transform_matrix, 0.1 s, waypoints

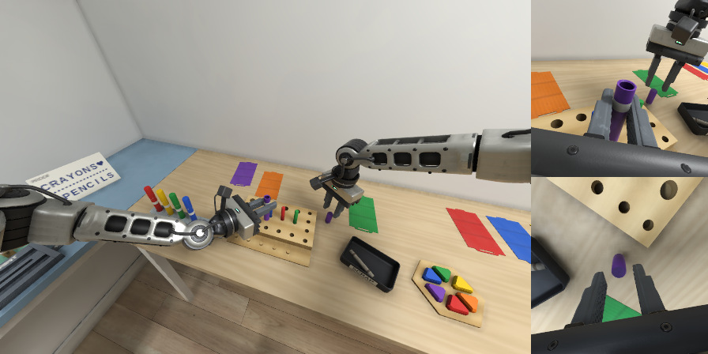R 505 -174 72, 0 0 -100, 83 55 0, 32. L 466 23 129, 66 -73 -16, -74 -67 1, 17. Base. Head 5 40. Camera 124 7 515, 76 6 -64, 8 -100 0
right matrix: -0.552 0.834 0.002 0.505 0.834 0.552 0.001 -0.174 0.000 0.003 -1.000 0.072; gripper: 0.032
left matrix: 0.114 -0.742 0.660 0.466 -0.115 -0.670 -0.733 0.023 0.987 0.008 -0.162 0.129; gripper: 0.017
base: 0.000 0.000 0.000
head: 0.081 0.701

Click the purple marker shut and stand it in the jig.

right matrix: -0.550 0.835 0.004 0.505 0.835 0.550 0.001 -0.174 -0.002 0.004 -1.000 0.046
left matrix: 0.117 -0.743 0.659 0.465 -0.114 -0.669 -0.734 0.021 0.987 0.011 -0.163 0.128; gripper: 0.000
base: 0.000 0.000 0.001
head: 0.082 0.694
